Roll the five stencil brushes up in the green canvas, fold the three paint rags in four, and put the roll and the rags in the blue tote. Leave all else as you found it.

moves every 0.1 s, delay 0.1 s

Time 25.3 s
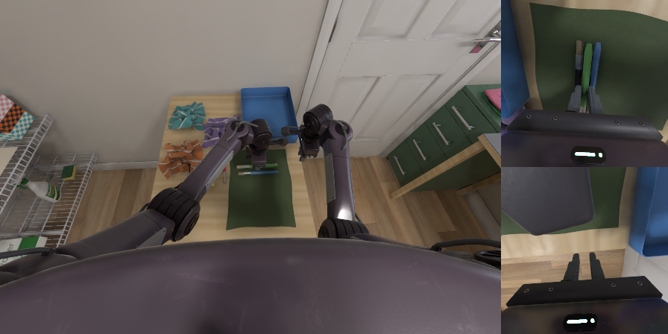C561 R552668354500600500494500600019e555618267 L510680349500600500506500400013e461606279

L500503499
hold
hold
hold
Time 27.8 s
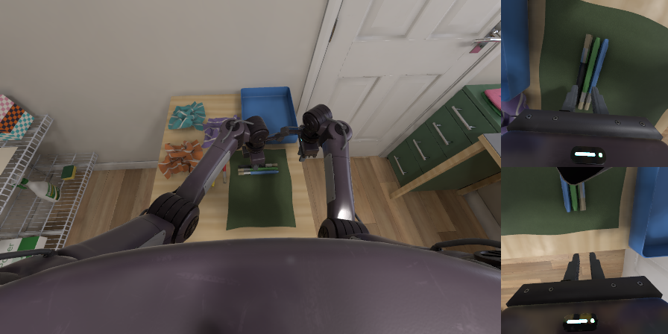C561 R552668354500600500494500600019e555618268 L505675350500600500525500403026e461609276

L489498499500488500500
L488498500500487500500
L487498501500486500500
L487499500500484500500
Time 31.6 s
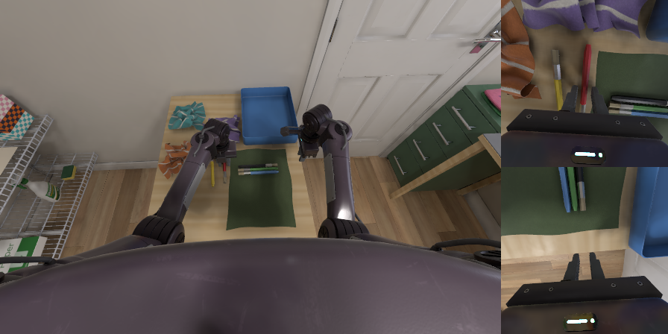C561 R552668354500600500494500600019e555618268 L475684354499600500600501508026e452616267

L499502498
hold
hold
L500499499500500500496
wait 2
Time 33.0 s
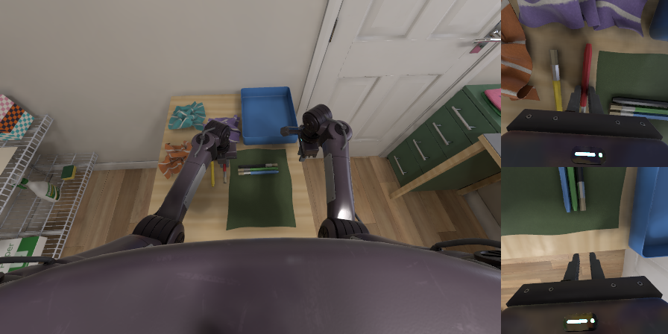C561 R552668354500600500494500600019e555618268 L475684354500600500600500508013e452616267

L499500499500500500496
hold
hold
L500495499500501500500
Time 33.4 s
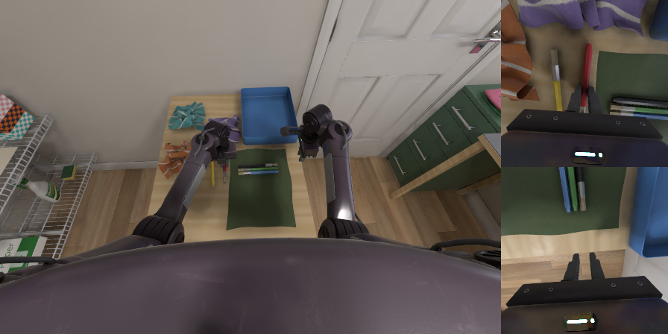C561 R552668354500600500494500600019e555618268 L475684354500600500600500508013e452616267

L500490498500502500500
L501484498500503500500
L502481498500504500500
L503481498500505500500
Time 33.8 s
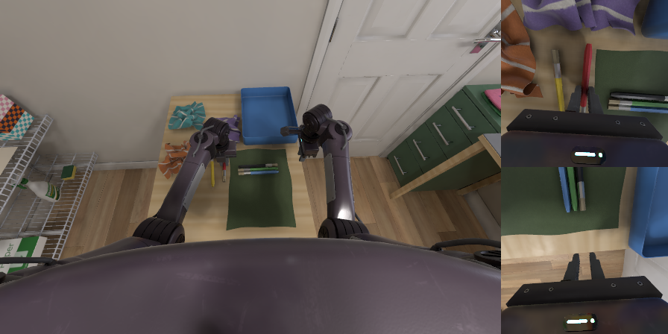C561 R552668354500600500494500600019e555618268 L476678353500600500600500504013e453616266

L503484497500506500500
L503490497500507500500
L504495498500507500500
L505498498500508500500
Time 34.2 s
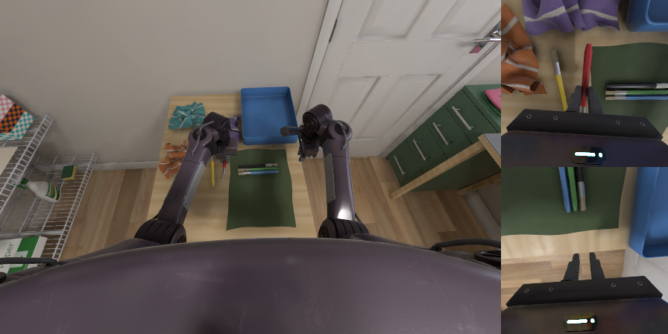C561 R552668354500600500494500600019e555618268 L477674353500600500600500494013e454617265

L506499498500510500500
L507500498500511500500
L508499498500512500500
L510499498500514500500
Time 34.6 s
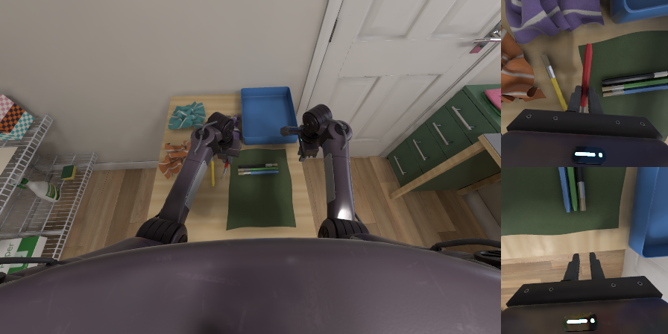C561 R552668354500600500494500600019e555618268 L480674352500600500597500477013e455616266

L510499498500515500500
L511499498500516500500
L512500498500517500500
L512500498500517500500
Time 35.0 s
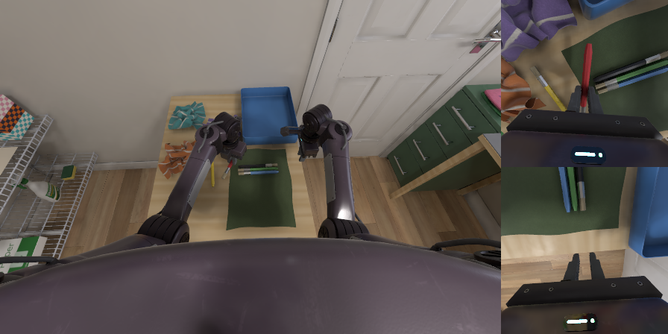C561 R552668354500600500494500600019e555618268 L486674352499600500589501454013e456615268

L512499498500518499500
L513499498500518499500
L513499497500518500500
L513499498500518500500
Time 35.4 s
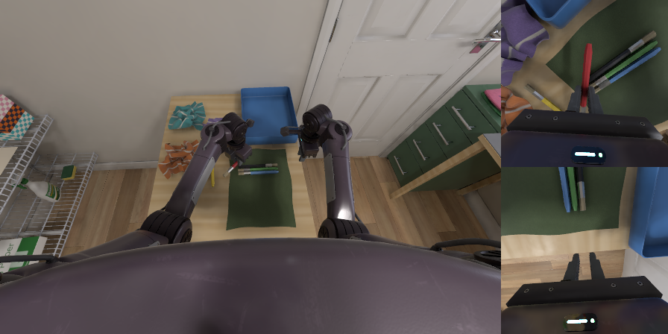C561 R552668354500600500494500600019e555618268 L491674351500600500573500432013e457614270

L513499498500518500500
L513499498500518500500
L513500498500517500500
L512499499500516499500
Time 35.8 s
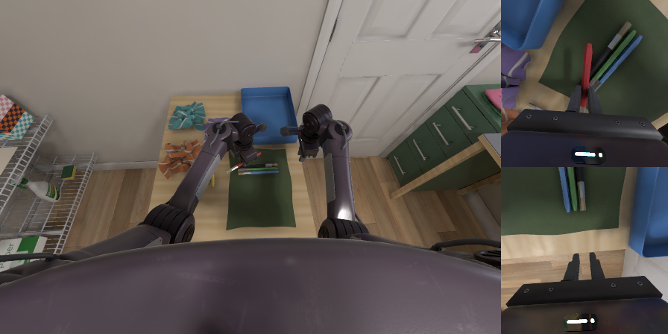C561 R552668354500600500494500600019e555618268 L498674351500600500549500413013e459612273

L512499498500516499500
L511499498500515500500
L510499499500514500500
L510500499500512500500
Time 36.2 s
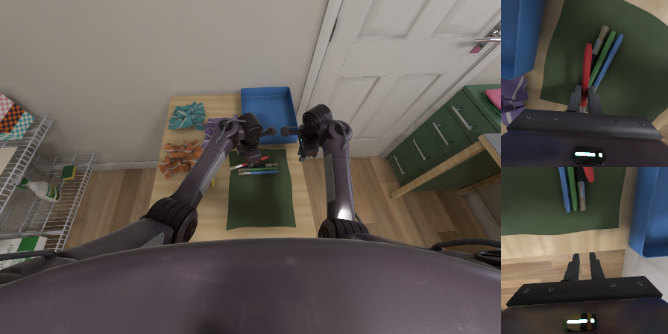C561 R552668354500600500494500600019e555618268 L503674351500600500528500404013e460610276

L509499499501511500500
L507499498501509500500
L506500498500508500500
L506501499500506500500
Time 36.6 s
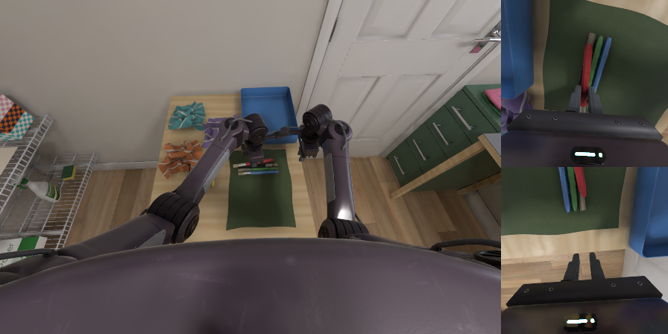C561 R552668354500600500494500600019e555618268 L507675351499600500515500401013e461608278

L505502500500505499500
L504505499500504499500
L504507499500504500500
L503509499500504500500
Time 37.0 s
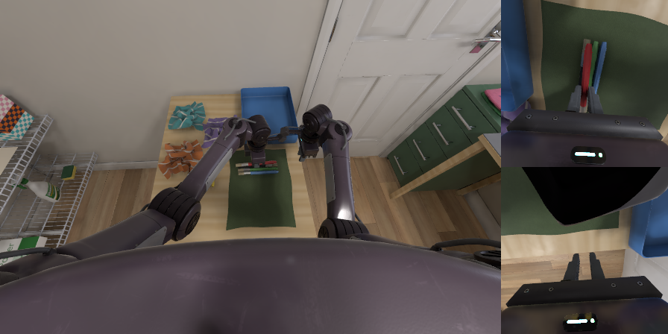C561 R552668354500600500494500600019e555618268 L509677351500600500509500400013e462606280

L503509499500503500500
L501508499500502500500
L501504499
hold
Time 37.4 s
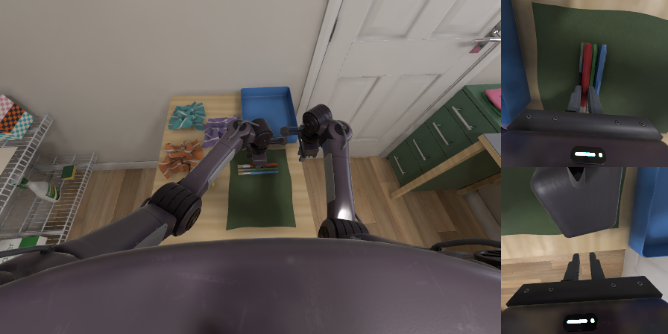C561 R552668354500600500494500600019e555618267 L510681351500600500506500400013e462605281

hold
L499499499
hold
L499499499500500500513
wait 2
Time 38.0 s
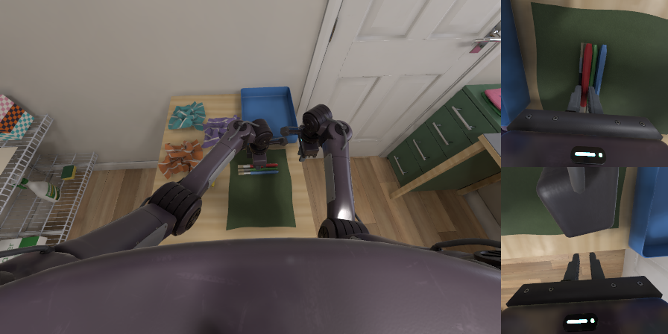C561 R552668354500600500494500600019e555618267 L510681351500600500506500400013e462605281

hold
hold
hold
L498494498501499500500
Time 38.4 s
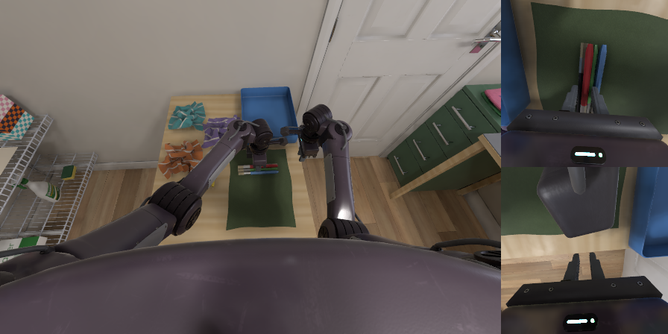C561 R552668354500600500494500600019e555618268 L510681351500600500506500400026e462605281

L497488498501498500500
L494484498500496500500
L492483498500493500500
L492487498500492500500
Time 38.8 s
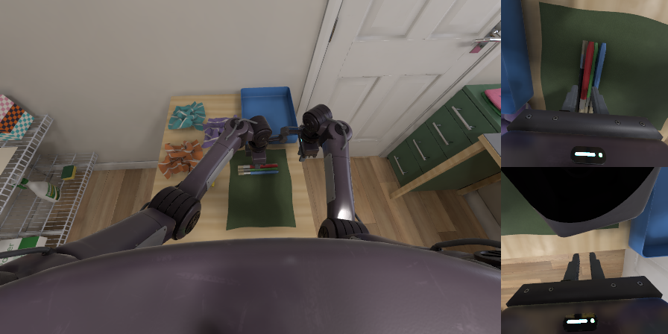C561 R552668354500600500494500600019e555618268 L508675351500600500512501401026e462607278

L491492499500492500500
L490496499500491500500
L488498499500490500500
L487499499500489500500
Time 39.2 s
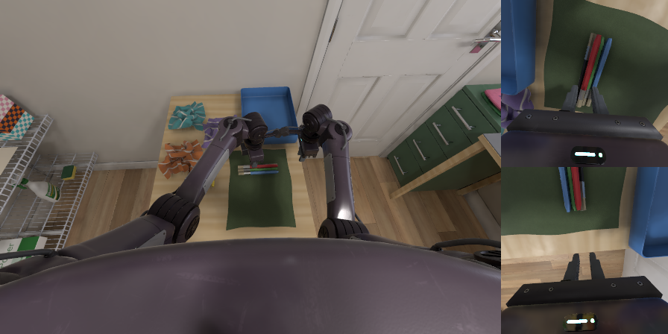C561 R552668354500600500494500600019e555618268 L503673351500600500528500404026e461609276

L486499498500487500500
L485498498500486500500
L484499499500485500500
L483499499500485500500
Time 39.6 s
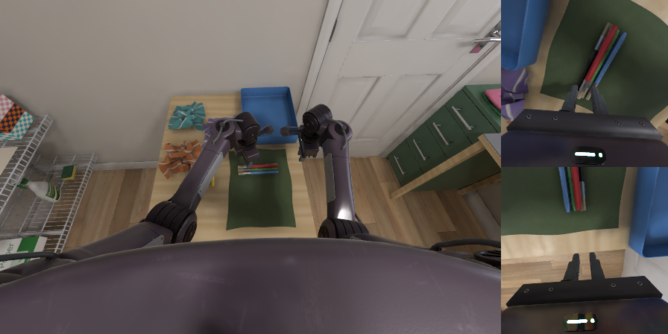C561 R552668354500600500494500600019e555618268 L497673351500600500548500413026e459612273

L481499499500484500500
L481498499500483500500
L481499499500482500500
L480499499500481500500
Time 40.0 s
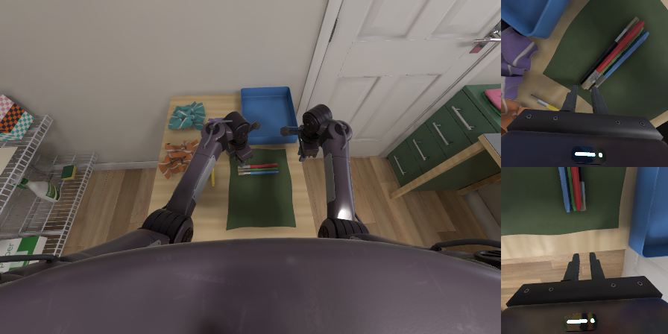C561 R552668354500600500494500600019e555618268 L490672351500600500567500426026e457614269

L480499499500481500500
L480499499500482500500
L480499499500481500500
L481499498500481500500
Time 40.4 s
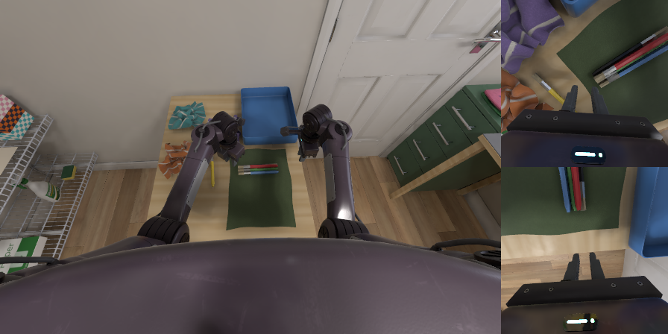C561 R552668354500600500494500600019e555618268 L480672351500600500588500452026e455616266

L481499499501482500500
L481499499501482500500
L482499499500482500500
L483499499500483500500
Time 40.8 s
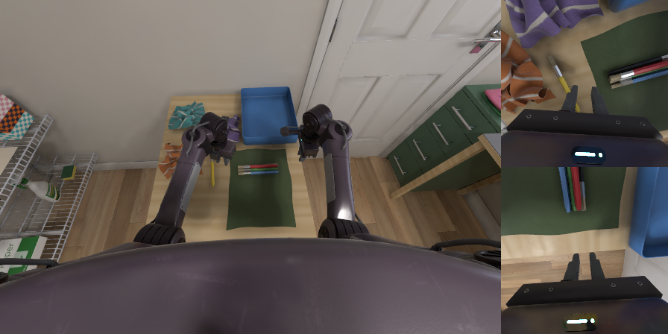C561 R552668354500600500494500600019e555618268 L473672351500600500597500474026e453618263

L483499498500483501500
L484500498500484501500
L486501499500485500500
L487508499500485500500
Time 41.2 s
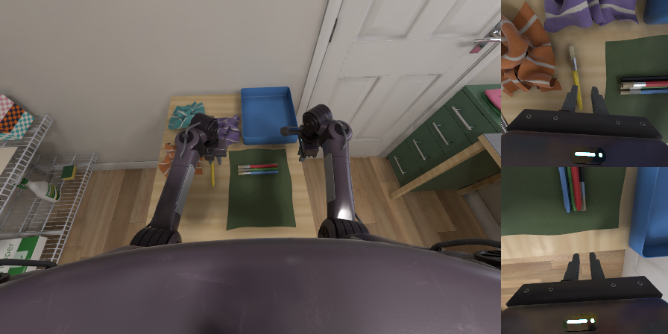C561 R552668354500600500494500600019e555618268 L466672350500600500600500499026e451618261

L488516498500486500500
L492518498500491500500
L496516499
L499513499
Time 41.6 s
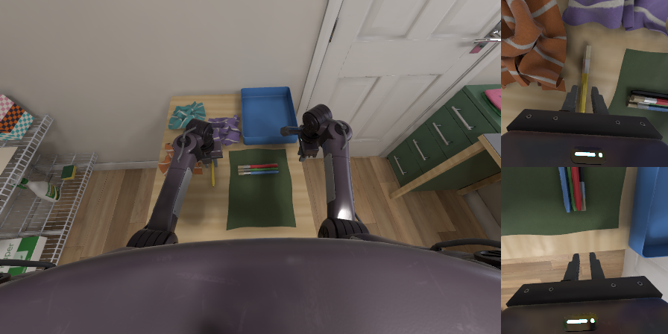C561 R552668354500600500494500600019e555618268 L463681350500600500599500513026e449619261

L500511499
L500508499
L500505499
L500502499
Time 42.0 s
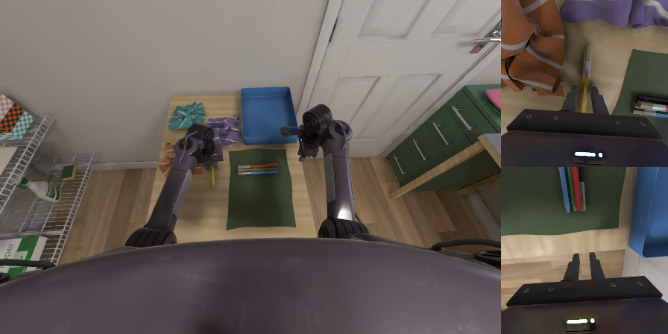C561 R552668354500600500494500600019e555618268 L463684350500600500599500513026e449619261

hold
hold
L500499499500500500496
hold
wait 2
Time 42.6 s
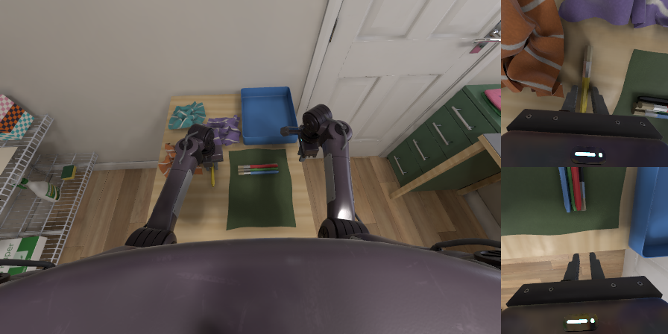C561 R552668354500600500494500600019e555618268 L463684350500600500599500513022e449619261

L500499499501500500496
hold
L500500499500500500496
hold
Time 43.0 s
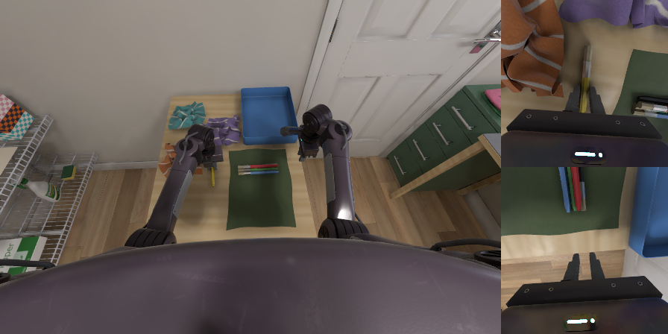C561 R552668354500600500494500600019e555618268 L463684350500600500599500513014e449619261

L500499499500500500496
hold
L499499499500500500496
hold
hold
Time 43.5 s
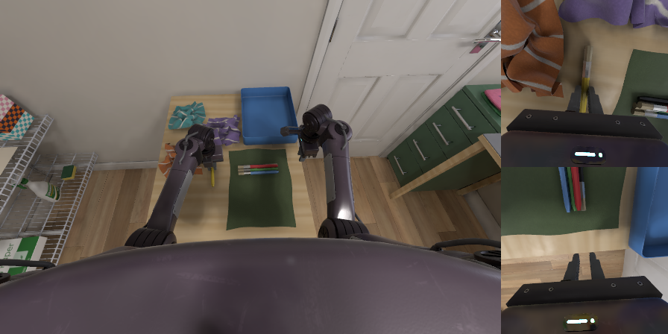C561 R552668354500600500494500600019e555618268 L462684350500600500599500513013e449619261

hold
L501495499
L502490498500502500500
L503485497500503500500
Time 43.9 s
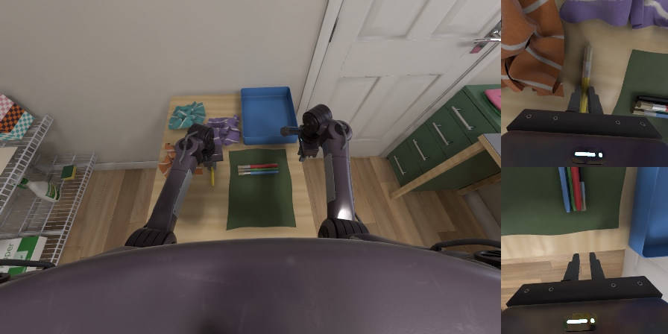C561 R552668354500600500494500600019e555618268 L463682350500600500599500512013e449619261

L503480497500504500500
L504479497500505500500
L505481498500505500500
L505487498500506500500
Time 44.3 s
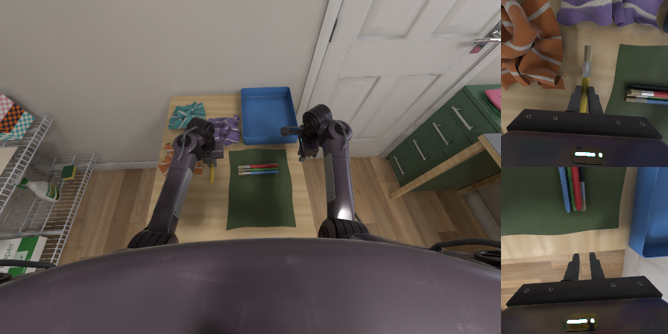C561 R552668354500600500494500600019e555618268 L465674349500600500600500505013e450619260

L506492498500507500500
L507496498500508500500
L508498498500509500500
L510500497500510500500
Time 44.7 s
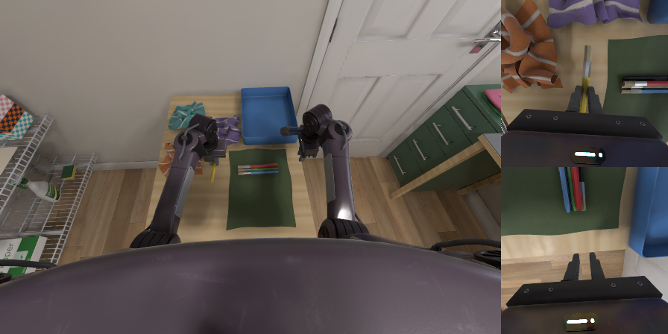C561 R552668354500600500494500600019e555618268 L468672349500600500600501491013e452619260

L512500497500512500500
L513499498500514500500
L514499498500514499500
L515500498500515499500
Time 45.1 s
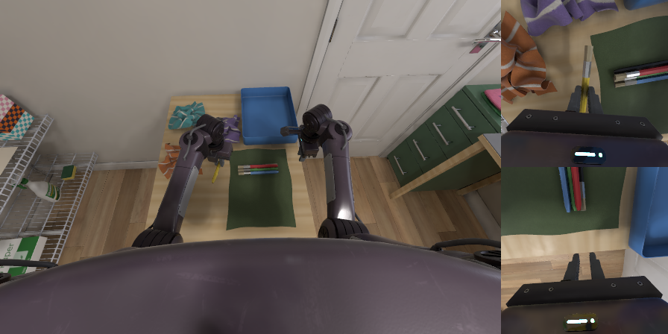C561 R552668354500600500494500600019e555618268 L474672348500600500596500473013e453618261

L516500498500517500500
L517499498500518500500
L518499498500518500500
L518499498500518500500
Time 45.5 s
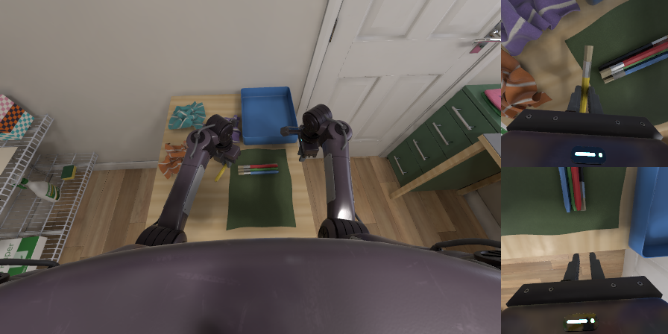C561 R552668354500600500494500600019e555618268 L481672348500600500586500448013e455618263

L518499498500519500500
L518499498500519500500
L519499499500518499500e505494513
L519500498500518499500
